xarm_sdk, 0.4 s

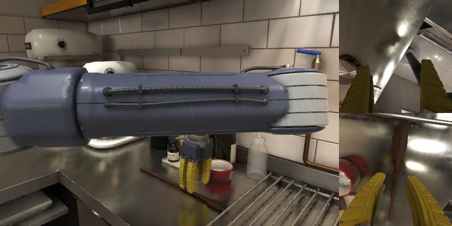R 448 -500 40, 4 5 -100, -82 58 0, 51. L 400 250 283, 0 0 -100, -4 -100 0, 110. Camera -278 -540 453, 96 16 -24, 16 -99 -1
right.set_servo_cartesian([448.4, -500.4, 40.2, -179.8, 3.9, -125.3])
right.set_gripper_position(395)
left.set_servo_cartesian([399.8, 249.9, 283.3, 179.9, 0.2, -2.5])
left.set_gripper_position(849)

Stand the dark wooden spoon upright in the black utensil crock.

right.set_servo_cartesian([448.6, -499.1, 32.4, -179.8, 4.0, -125.5])
right.set_gripper_position(235)
left.set_servo_cartesian([399.9, 250.0, 283.3, 179.9, 0.2, -2.5])
